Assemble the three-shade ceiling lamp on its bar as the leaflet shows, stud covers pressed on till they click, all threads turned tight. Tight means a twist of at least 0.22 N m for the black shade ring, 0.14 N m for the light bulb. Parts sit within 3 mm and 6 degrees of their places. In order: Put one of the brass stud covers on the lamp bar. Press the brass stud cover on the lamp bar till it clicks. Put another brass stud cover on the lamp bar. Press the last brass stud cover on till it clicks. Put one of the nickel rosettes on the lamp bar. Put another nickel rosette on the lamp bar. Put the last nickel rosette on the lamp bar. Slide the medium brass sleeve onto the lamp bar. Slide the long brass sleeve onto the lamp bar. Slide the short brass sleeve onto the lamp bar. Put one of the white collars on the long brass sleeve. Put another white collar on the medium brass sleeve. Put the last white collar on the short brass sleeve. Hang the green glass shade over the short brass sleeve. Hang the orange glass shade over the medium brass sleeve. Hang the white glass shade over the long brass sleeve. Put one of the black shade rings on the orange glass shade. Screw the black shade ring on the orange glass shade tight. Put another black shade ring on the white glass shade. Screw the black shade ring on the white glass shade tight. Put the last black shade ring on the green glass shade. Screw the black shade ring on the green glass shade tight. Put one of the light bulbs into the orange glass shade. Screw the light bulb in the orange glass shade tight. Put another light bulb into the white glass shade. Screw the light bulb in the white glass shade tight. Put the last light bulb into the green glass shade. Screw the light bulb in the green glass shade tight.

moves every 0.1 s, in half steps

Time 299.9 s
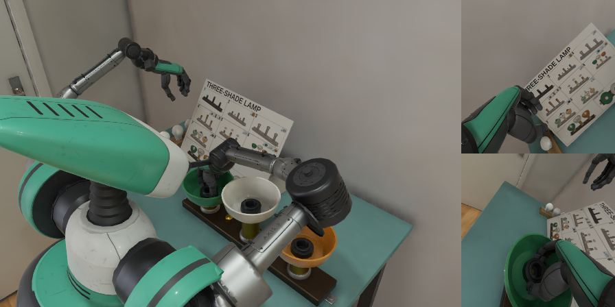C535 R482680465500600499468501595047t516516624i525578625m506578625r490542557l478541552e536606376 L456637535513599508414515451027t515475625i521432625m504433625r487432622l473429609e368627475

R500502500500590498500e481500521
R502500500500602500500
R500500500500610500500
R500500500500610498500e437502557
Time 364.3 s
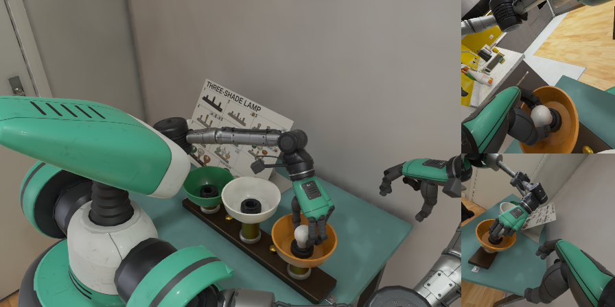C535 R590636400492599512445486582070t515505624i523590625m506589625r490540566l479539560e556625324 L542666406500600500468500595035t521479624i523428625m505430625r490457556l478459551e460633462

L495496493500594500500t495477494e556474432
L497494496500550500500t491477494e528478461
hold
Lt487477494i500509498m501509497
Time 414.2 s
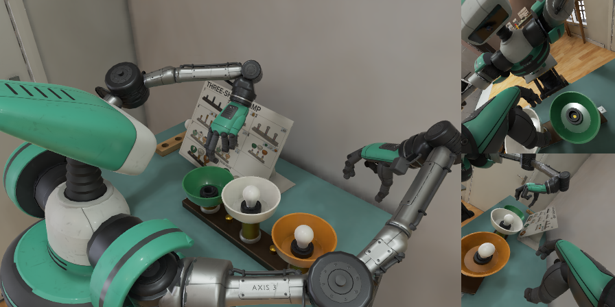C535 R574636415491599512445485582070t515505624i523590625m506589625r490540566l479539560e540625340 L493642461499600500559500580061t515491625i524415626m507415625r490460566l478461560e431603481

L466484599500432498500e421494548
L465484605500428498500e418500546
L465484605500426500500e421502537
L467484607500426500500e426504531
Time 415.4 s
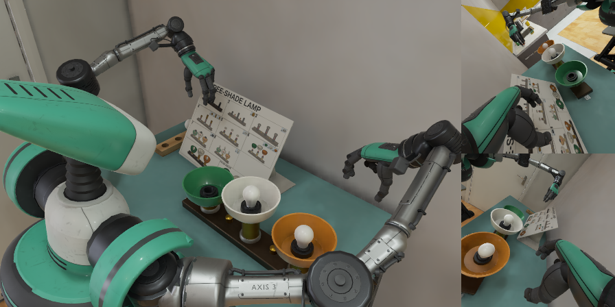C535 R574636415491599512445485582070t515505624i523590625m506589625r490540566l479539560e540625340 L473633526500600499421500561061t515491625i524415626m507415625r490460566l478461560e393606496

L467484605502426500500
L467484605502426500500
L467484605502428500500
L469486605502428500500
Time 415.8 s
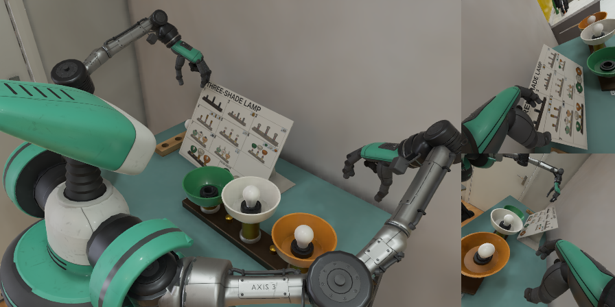C535 R574635415492599512445485582070t515505624i523590625m506589625r490540566l479539560e540625340 L466630548500600499401500514061t515491625i524415626m507415625r490460566l478461560e389606496

L468492603502428500500e503488495
L471510594502434502500
L475530583502442502500
L483558568502454502500
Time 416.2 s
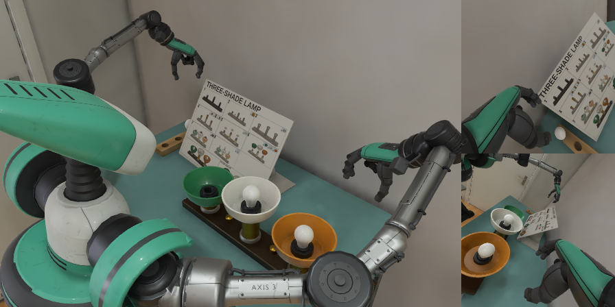C535 R574636415492599512445485582070t515505624i523590625m506589625r490540566l479539560e540625340 L460634566500600499405500469061t515491625i524415626m507415625r490460566l478461560e390606496

L486582551502466500500
L491602532502478500500
L493614519502486500500
L496618513502490502500
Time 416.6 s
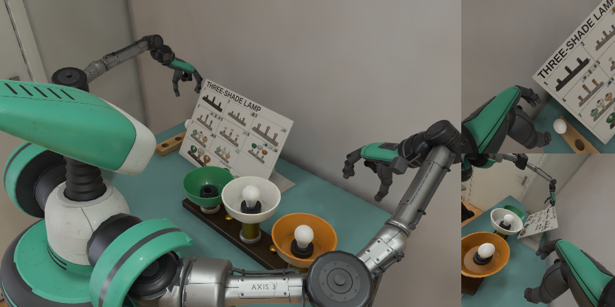C535 R574636415492599512445485582070t515505624i523590625m506589625r490540566l479539560e540625340 L459655573500600500411500455061t515491625i524415626m507415625r490460566l478461560e386613499

L498614512502492500500
L500600510500494500500
L497586509500494500500
L499560504
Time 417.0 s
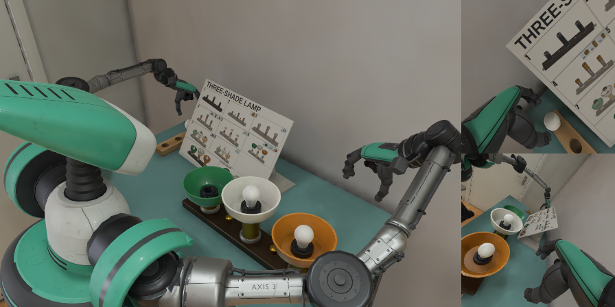C535 R574636415492599512445485582070t515505624i523590625m506589625r490540566l479539560e540625340 L458674575500600500413499451061t515491625i524415626m507415625r490460566l478461560e384621500

L498538500
L500516500
hold
L500498500
hold
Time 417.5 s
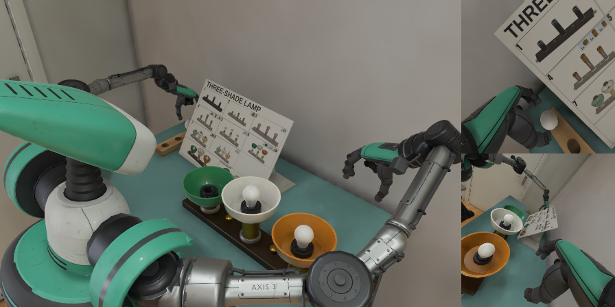C535 R574636415492599512445485582070t515505624i523590625m506589625r490540566l479539560e540625340 L458678575500600500413500451061t515491625i524415626m507415625r490460566l478461560e383623501

hold
hold
L500514500e502500500
L500528500e504502501
L500540500
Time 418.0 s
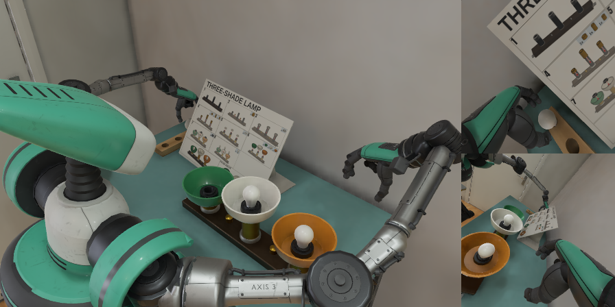C535 R574636415492599512445485582070t515505624i523590625m506589625r490540566l479539560e540624340 L458681575500600500413500451061t515491625i524415626m507415625r490460566l478461560e384623501

L500542502
L500536502
L500524500
L500510498
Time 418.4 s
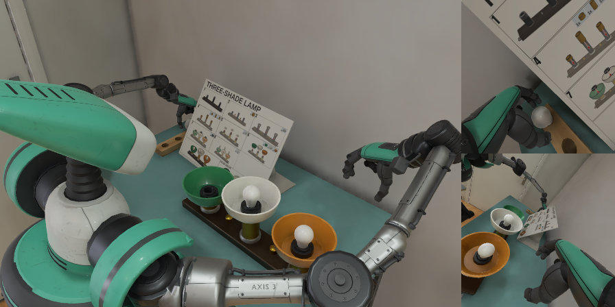C535 R574636415492599512445485582070t515505624i523590625m506589625r490540566l479539560e540625340 L458688575500600500413500451061t515491625i524415626m507415625r490460566l478461560e384626501

L500504498
L500500500
hold
Lt500498500i500502500m500503500
Lt500495500i500504500m500505500
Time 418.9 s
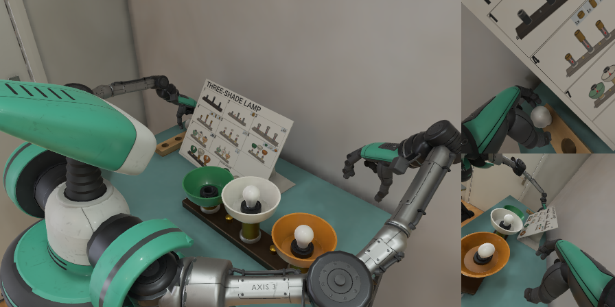C535 R574636415492599512445485582070t515505624i523590625m506589625r490540566l479539560e540625340 L458688575500600500413500451060t516490625i524416626m507416625r490460566l478461560e384626501

hold
Lt499496500i500505500m500505500
Lt499496500i500505500m500505500
Lt500496500i500506500m500505500
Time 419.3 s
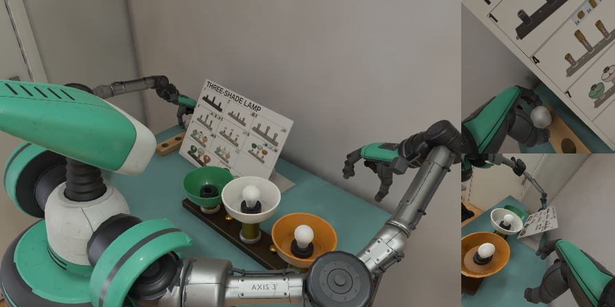C535 R574636415492599512445485582070t515505624i523590625m506589625r490540566l479539560e540625340 L458688575500600500413500451048t515485625i524422626m506422625r490460566l478461560e384626501

Lt500496500i500506500m500505500
Lt500496500i500506500m500505500
Lt500496500i500506500m500505500
Lt500498500i499502500m500501500
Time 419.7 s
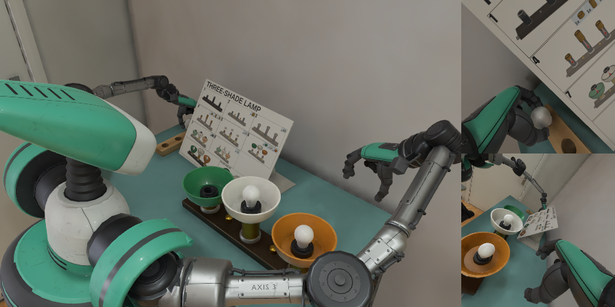C535 R574636415492599512445485582070t515505624i523590625m506589625r490540566l479539560e540625340 L458688575500600500413500451041t515483625i524428626m506427625r490460566l478461560e384626501

Lt501493499i499503499m500501499r500500499l501500499
Lt501488498i499504499m500503499r500500497l501500497
L500498500t501487498i499506499m500504499
L500492500t501487498i499508499m500506499r500500497l501500497
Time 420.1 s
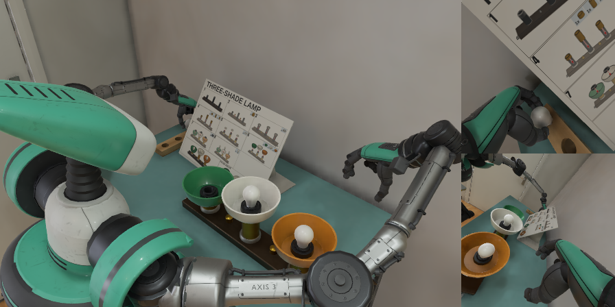C535 R574636415492599512445485582070t515505624i523590625m506589625r490540566l479539560e540625340 L458688575500600500413500451039t515481624i524427626m506427625r490460563l479461557e384626501

L500482500r500500497l501500497
L500462498
L500444498500498500500r500500497l500500498
L501420494r500499497l500500498
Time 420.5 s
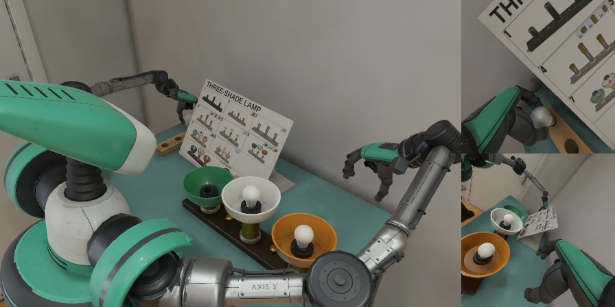C535 R574636415492599512445485582070t515505624i523590625m506589625r490540566l479539560e540625340 L458681575500600500413500451039t515481625i524428626m507428625r490460560l479461555e384624501

Re500500500 L500404490500496500500e492458491
L502390486500494500500r500499498l500499498e492452489
L503384483500492500500e498452490
L505382481500492500500e500456488
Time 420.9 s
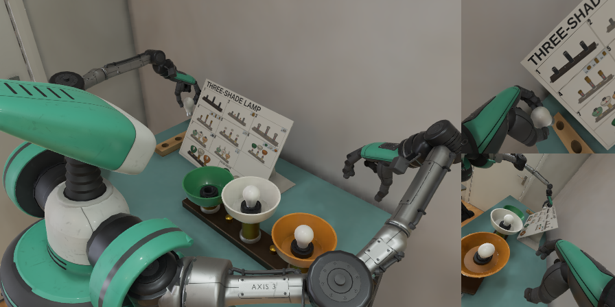C535 R574635415492599512445485582070t515505624i523590625m506589625r490540566l479539560e540624340 L459663573500600500415500448039t515481625i524428626m507428625r490460558l479460552e382615499

L505384479500492500500r499499499l500499499e504456487
L506384473500492500500e506454487
L506392464500488502500
L511414445500478502500r500498499l500499499
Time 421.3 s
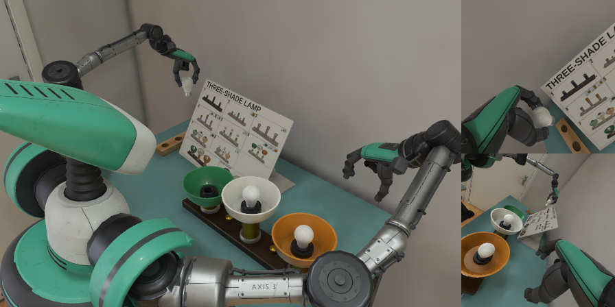C535 R574636415491599512445485582070t515505624i523590625m506589625r490540566l479539560e540625340 L460638568500600500419500442039t515481625i524428626m507428625r490459557l478459551e382606496

L516442426500470500500e469476485
L519476408500462500500e460494490
L523502397498458500500e464504494
L526516390498454500500e477502496
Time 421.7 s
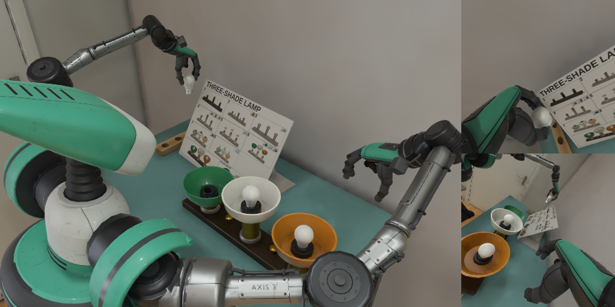C535 R574635415491599512445485582070t515505624i523590625m506589625r490540566l479539560e540625340 L464631550500600501436500423039t515481625i524428626m507428625r490457556l478458551e375604493

L526524388500454500500e491492493
L528526386500454500500
L527530384498454500500e524484498
L528528386498452500500
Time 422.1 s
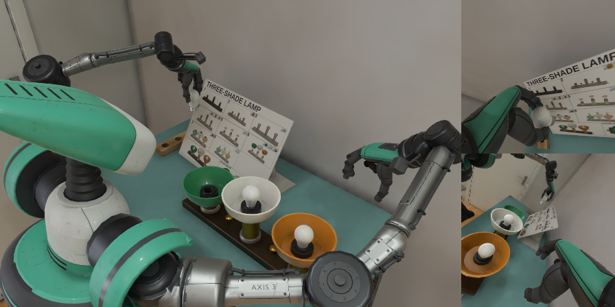C535 R574636415491599512445485582070t515505624i523590625m506589625r490540566l479539560e540625340 L469636527500600501463501407039t515481625i524428626m507428625r490457556l478458551e375601492

L526530386498452500500
L526530386498454500500
L527530384498454500500e576458481
L527530384496454503500e586450469
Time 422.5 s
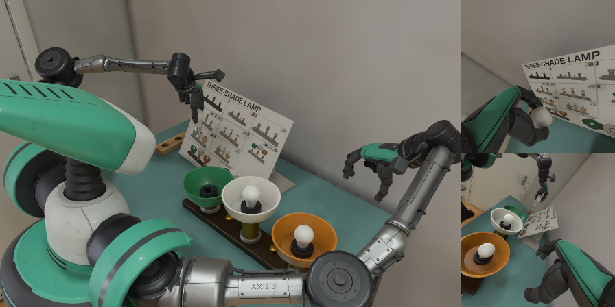C535 R574636415492599512445485582070t515505624i523590625m506589625r490540566l479539560e540624340 L473641507501600501492502400039t515481625i524428626m507428625r490457556l478458551e387595490

L527530384496454503500e593454464
L527530384496454501500e597466462
L527530384498454500500e599476461
L524534391496456503500e595474450
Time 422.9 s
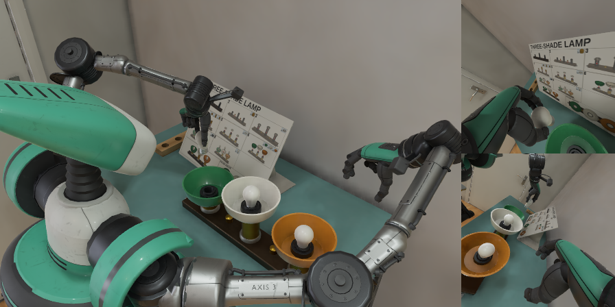C535 R574636415492599512445485582070t515505624i523590625m506589625r490540566l479539560e540625340 L479647481501600502528501404039t515481625i524428626m507428625r490457556l478458551e405587482

L522536401496460503500e586474441
L518544424496470501500e568490456
L512550449498480500500e549506478
L504546477
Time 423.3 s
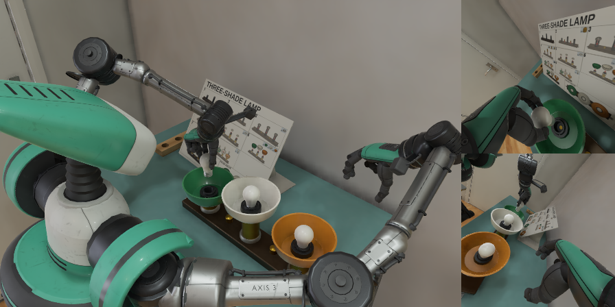C535 R574636415492599512445485582070t515505624i523590625m506589625r490540566l479539560e540625340 L482656466500600501548501412039t515481625i524428626m507428625r490457556l478458551e419584474

L501534492
L500516500
hold
hold
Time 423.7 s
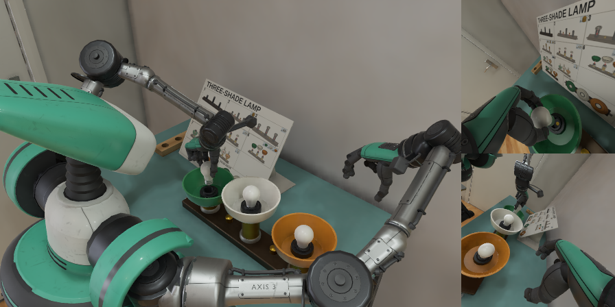C535 R574636415492599512445485582070t515505624i523590625m506589625r490540566l479539560e540625340 L482660465499600501549501413039t515481625i524428626m507428625r490457556l478458551e421586474

L498510500498500498500
L496520501496500499500
L496528503496500499500
L496530503496500499500
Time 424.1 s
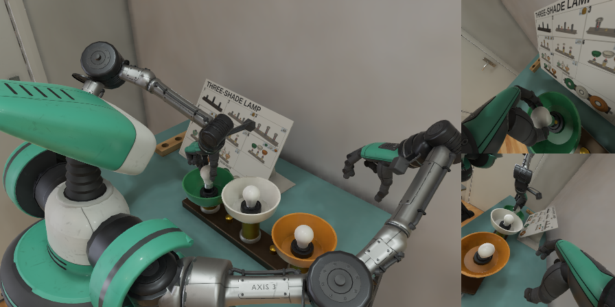C535 R574636415492599512445485582070t515505624i523590625m506589625r490540566l479539560e540625340 L482664465500600498549499413039t515481625i524428626m507428625r490457556l478458551e421587475

L498528502
L500522500
L500516500
L500512500
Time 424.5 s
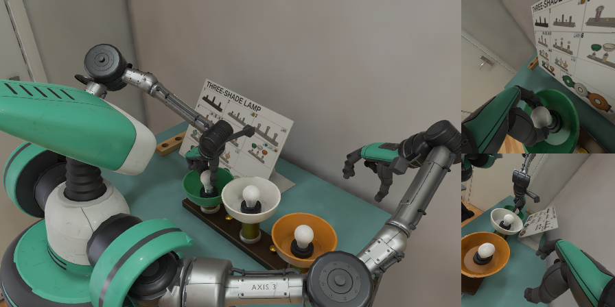C535 R574636415492599512445485582070t515505624i523590625m506589625r490540566l479539560e540625340 L482669465501600497549498413039t515481625i524428626m507428625r490457556l478458551e422589476

hold
L500504498
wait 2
L500504500500544500500t501482496i500510497m499509497l500500501e479492506
L500502500500588500500t501477495i499513497m499511497
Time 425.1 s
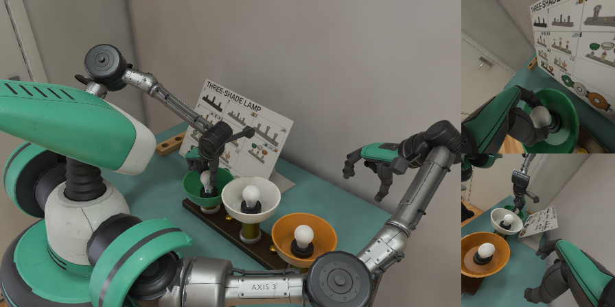C535 R574636415491599512445485582070t515505624i523590625m506589625r490540566l479539560e540625340 L482670465500600497541497409037t515480624i524429626m506428625r490457556l478458551e421589477

L500500500500612500500m499511497
L498500500500614500500t502477494i498513497m500512496l501500500e415506540
L500500498500614500500
L498500498502614500500m500511497e400528545
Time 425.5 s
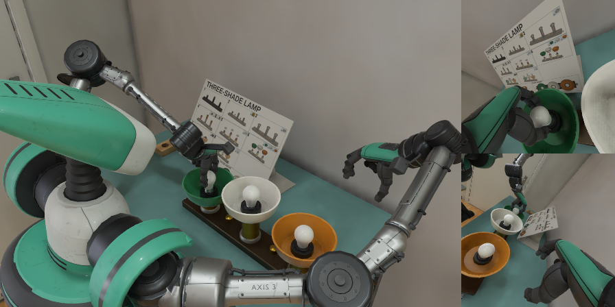C535 R574636415491599512445485582070t515505624i523590625m506589625r490540566l479539560e540625340 L482670465498600498464497407036t515479624i524429626m506429625r490457556l478458551e405590485

L498500498500614500500
L498500498500614500500e397552539
L498500500500608500500
L498500498500602500500
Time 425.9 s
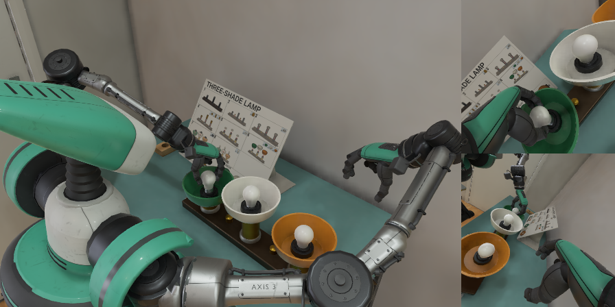C535 R574636415491599512445485582070t515505624i523590625m506589625r490540566l479539560e540625340 L482670465497600500409497460036t515479624i524429626m506429625r490457556l478458551e386599493

L498500500498598500500e450550518
L498500500498594500500e473554519
L498500500498592500500e490572526
L498500500498594500500
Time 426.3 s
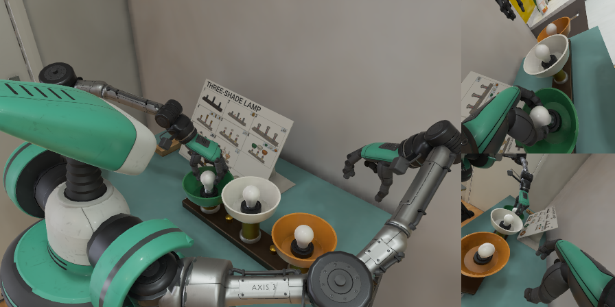C535 R574635415492599512445485582070t515505624i523590625m506589625r490540566l479539560e540624340 L482670465497600502403497525035t515479624i524429626m505429625r490457556l478458551e380611497

L498500500498598500500
L498500498498604502500
L498500498498610502500e569528511
L498500498500614502500
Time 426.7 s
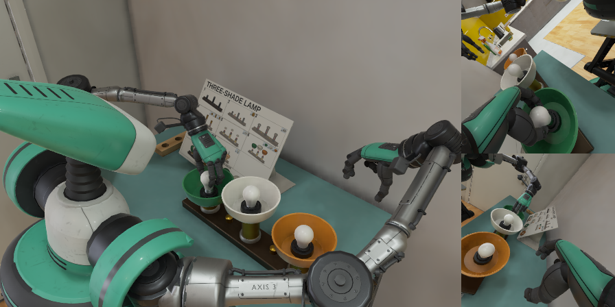C535 R574636415492599512445485582070t515505624i523590625m506589625r490540566l479539560e540625340 L482670465499600503435497576035t515479624i524429626m505429625r490457556l478458551e389619500

L498500498500616500500e591510497
L498498498500616500500
L498498498500614502500
L498500498502614502500e597504476
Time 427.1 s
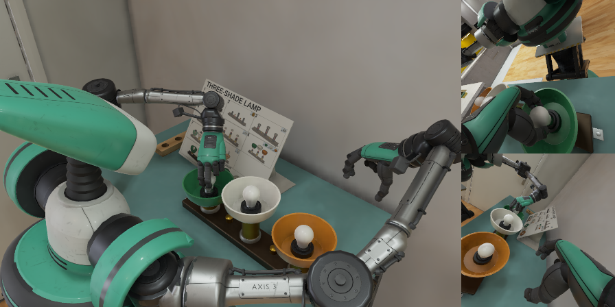C535 R574636415492599512445485582070t515505624i523590625m506589625r490540566l479539560e540625340 L482670465502600502520498598035t514480624i524430625m505429625r490457556l478458551e408622499

L500498498502614502500
L500498498502614502500e576490467
L500498498502608500500e561462464
L498498498502574500500
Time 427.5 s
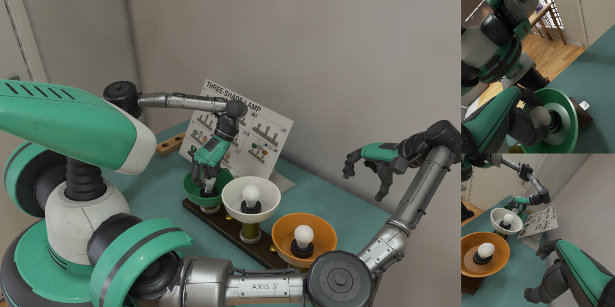C535 R574636415492599512445486582070t515505624i523590625m506589625r490540566l479539560e540625340 L482670465503600500583498555035t516480624i524430625m505430625r490457556l478458551e423620492

Lt499476494
L498498498502506502500
hold
L500498498502500500500
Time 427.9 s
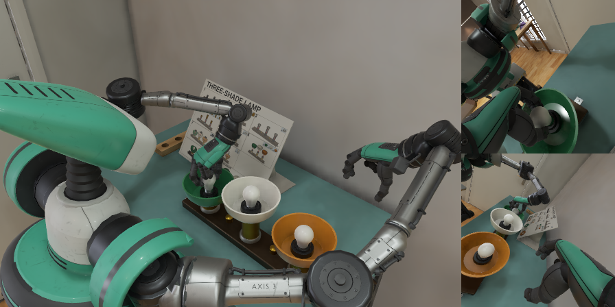C535 R574636415491599512445485582070t515505624i523590625m506589625r490540566l479539560e540624340 L481670465502600499590499543035t515480624i524430625m505430625r490457556l478458551e425618491

hold
Lt500481496i499509498m501508497e498490498
L500496498t500493499i499504499m500503499
Lt500501500i500499500m499500500e499484496
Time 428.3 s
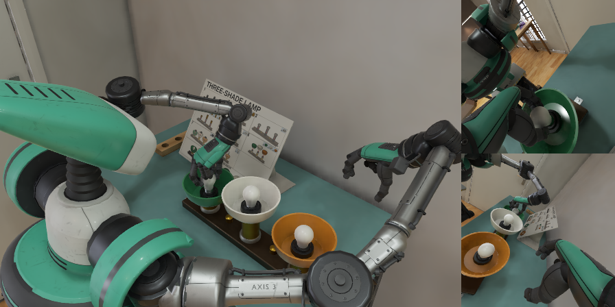C535 R574636415491599512445485582070t515505624i523590625m506589625r490540566l479539560e540625340 L482670465502600500590498543036t515481624i525430626m506429625r490457556l478458551e425617490

Lt500501500i500499500m499499500
L498496498502492500500t500501500i500498500m500498500e495480497
L498498498502456500500t500501500i500498500m500498500e481488507
L500498500500416500500t499504500i500494500m500494500r500501501l500500501
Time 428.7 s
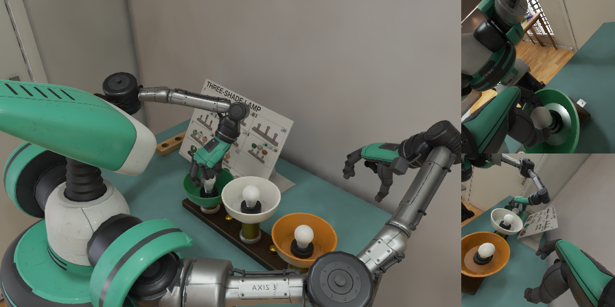C535 R574636415491599512445485582070t515505624i523590625m506589625r490540566l479539560e540625340 L482670464502600501581498559042t515484625i525427626m505427625r490457556l478458551e424614490

L498500502500390498500t500509500i499489500m501489500r500503503l501502503
L498500502500384498500t500510500r500502506l501503503e416504534
L498498500500382498500t500504500r500500505l500501504
Re500500500 L500498500498382498500r500500503l500501503e400492523
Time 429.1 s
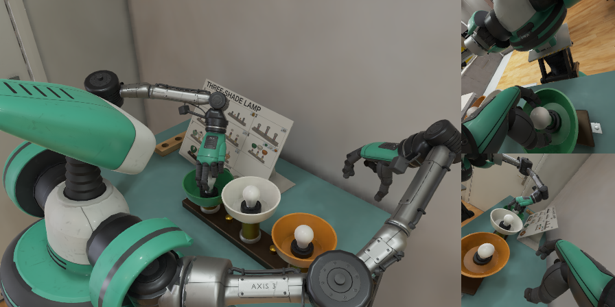C535 R574636415491599512445485582070t515505624i523590625m506589625r490540566l479539560e540624340 L481670465501600503514497599061t515492625i524417626m506417625r490459562l478461555e409615497

L500500500498382498500t500498500m500499500r500500502
L500498500498382498500r500500502l500500502e399480505
L498498500500382498500r500500502l501500502
L498498500500384498500r500500502
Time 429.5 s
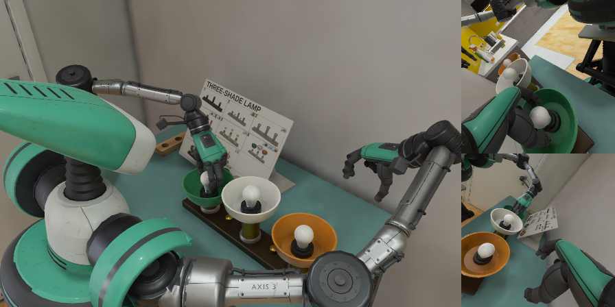C535 R574636415491599512445485582070t515505624i523590625m506589625r490540566l479539560e540625340 L481670465498600502437497578060t515491625i524416626m506416625r490459564l479461558e390611498

L500498500499392496500r500500502l501500502e434456479
L502498500499402496500
L502498498499410496500r500501501l500500501e475428462
L500498498500416498500e493430461
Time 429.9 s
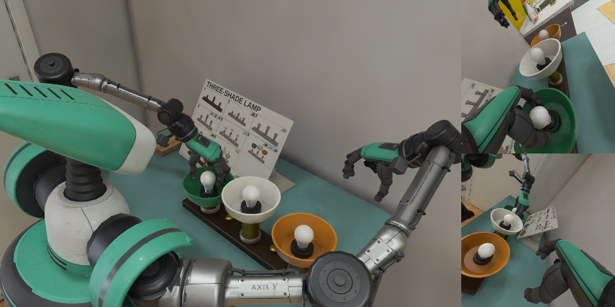C535 R574636415491599512445485582070t515505624i523590625m506589625r490540566l479539560e540625340 L481670465498600500402498521060t515491625i524416626m506416625r490460566l479461559e381601493

L498498500500422498500e503450471
L500498500502420498500e515480491
L500498500502410498500e534504507
L502500500502402498500e558502507
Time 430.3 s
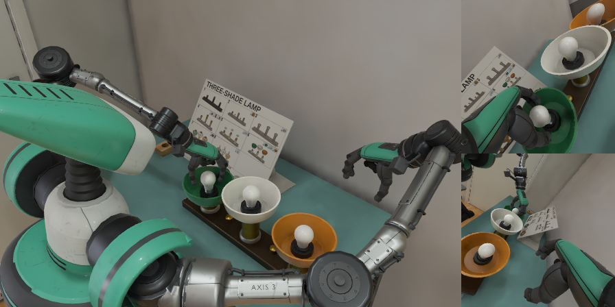C535 R574636415492599512445485582070t515505624i523590625m506589625r490540566l479539560e540625340 L481670464499600499407498463060t515491625i524416626m506416625r490460566l479461559e383595490

L502498500502394498500
L502498500502388500500
L502498498502384500500e611452451
L502500498500384500500
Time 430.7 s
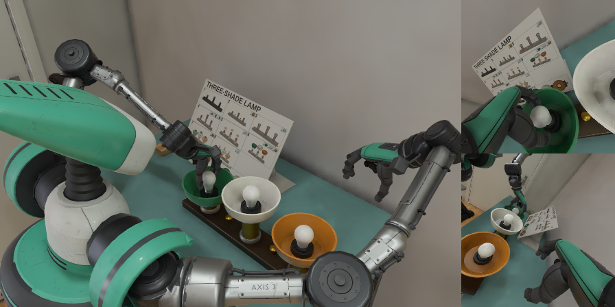C535 R574636415492599512445485582070t515505624i523590625m506589625r490540566l479539560e540625340 L481670465500600499460499408060t515491625i524416626m506416625r490460566l479461559e401589485

L500498498500384500500e605478446
L500500498500384502500
L498500498500384502500
L500500498500390502500e570512468
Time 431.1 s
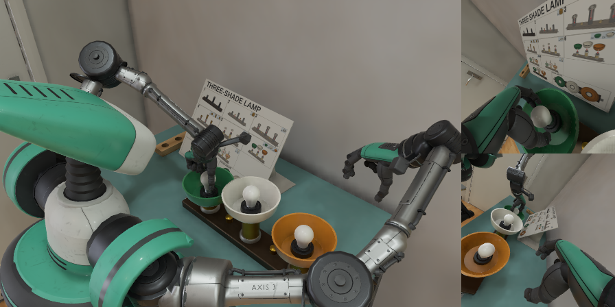C535 R574636415492599512445485582070t515505624i523590625m506589625r490540566l479539560e540625340 L481670465501600499539499408060t515491625i524416626m506416625r490460566l479461559e420587476

L500500498500428502500
hold
hold
hold
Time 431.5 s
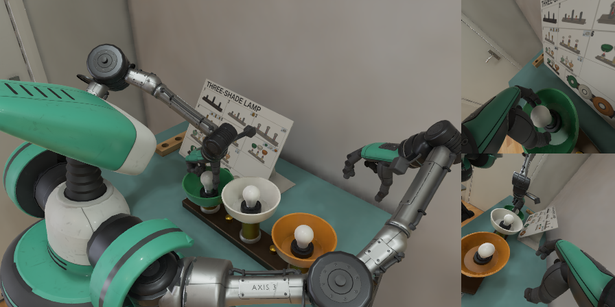C535 R574636415492599512445485582070t515505624i523590625m506589625r490540566l479539560e540625340 L481670465500600500558500419060t515491625i524416626m506416625r490460566l479461559e425588474

hold
Lt500498500i500502500m500503500
Lt500495500i500505500m500505500
Lm500505500
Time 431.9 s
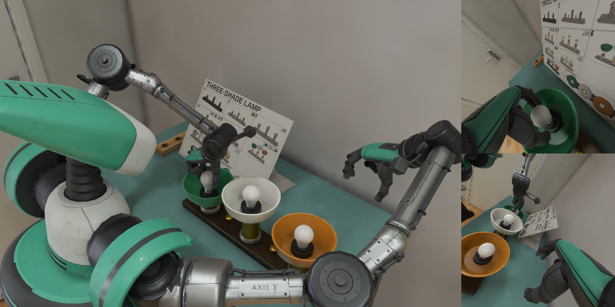C535 R574636415491599512445485582070t515505624i523590625m506589625r490540566l479539560e540625340 L482670464500600500558500418054t515488625i524420626m506419625r490460566l479461559e425588474

Lt500496500i500505500m500505500
Lt500496500i500505500m500505500
Lt500496500i500505500m500505500
Lt500496500i500506500m500505500
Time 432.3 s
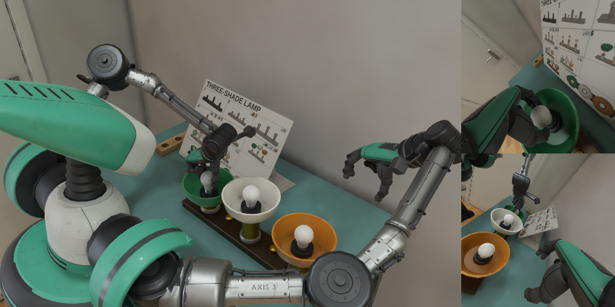C535 R574636415492599512445485582070t515505624i523590625m506589625r490540566l479539560e540625340 L481670464500600500558500418044t515484625i524424626m506425625r490460566l479461559e425588474

Lt500496500i500501500m500505500
Lt500496500m500501500
Lt500495500m500499500
Lt500496499i500505499m500503499
Lt501488497i499510498m500509497r500499498l500499498
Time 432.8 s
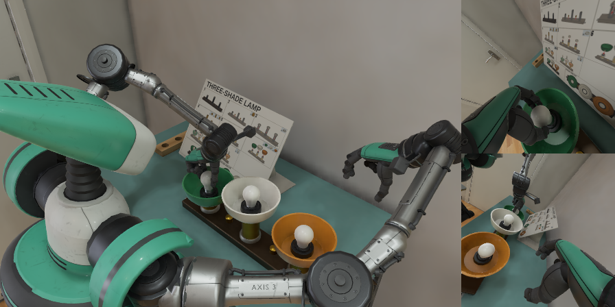C535 R574636415492599512445485582070t515505624i523590625m506589625r490540566l479539560e540625340 L481670464500600500558500418040t515480625i524425626m506426626r490460566l479461559e425588474

Lt501482495i499513497m500513496r500500497l501500497
Lt501484497i499510498m500510497r500500497l501500497
L500498500500506500500t501486497m500508498r500500497l501500497
L500498500500544500500r500500497
